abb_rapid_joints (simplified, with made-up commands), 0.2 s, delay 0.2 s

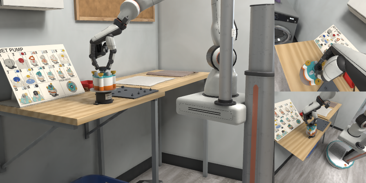R joints -47 -3 117 -15 33 1, 432 408 1024, 1 2 -100, 75 66 2, 17, tips 21 39 177, 22 91 178, 9 64 89, -15 61 79, -31 59 72. Torso joints 462. Base. Camera -777 1357 1174, 71 -68 -18, -70 -72 -2
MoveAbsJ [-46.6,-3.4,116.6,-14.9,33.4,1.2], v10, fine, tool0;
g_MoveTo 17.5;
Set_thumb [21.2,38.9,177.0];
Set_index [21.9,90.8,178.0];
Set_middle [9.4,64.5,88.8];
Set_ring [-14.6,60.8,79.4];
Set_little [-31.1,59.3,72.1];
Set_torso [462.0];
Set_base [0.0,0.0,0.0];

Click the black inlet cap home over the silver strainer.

MoveAbsJ [-46.5,-2.5,116.8,-14.6,32.6,1.5], v40, fine, tool0;
g_MoveTo 2.1;
Set_thumb [22.3,48.6,175.0];
Set_index [22.7,83.3,176.2];
Set_middle [9.3,64.5,88.7];
Set_ring [-15.0,61.3,79.1];
Set_little [-30.3,58.9,72.5];
